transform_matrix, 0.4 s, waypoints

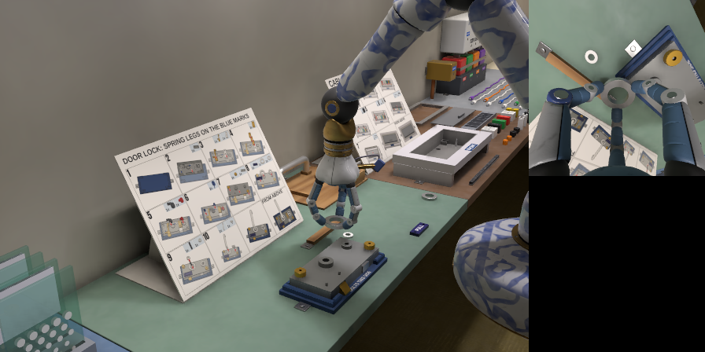R 487 -26 893, 1 0 -100, -7 100 0, 44, tips 0 -29 147, 27 16 146, -26 15 146. Base. Camera 136 1042 1426, 41 -84 -36, -90 -43 -2
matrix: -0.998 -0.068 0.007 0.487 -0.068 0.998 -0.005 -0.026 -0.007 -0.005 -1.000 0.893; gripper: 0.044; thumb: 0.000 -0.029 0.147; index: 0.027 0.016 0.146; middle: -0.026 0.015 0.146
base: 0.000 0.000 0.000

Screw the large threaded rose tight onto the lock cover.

matrix: -0.642 -0.767 0.005 0.473 -0.767 0.642 0.005 0.049 -0.007 -0.001 -1.000 0.906; gripper: 0.029; thumb: 0.000 -0.022 0.144; index: 0.017 0.011 0.143; middle: -0.016 0.009 0.143
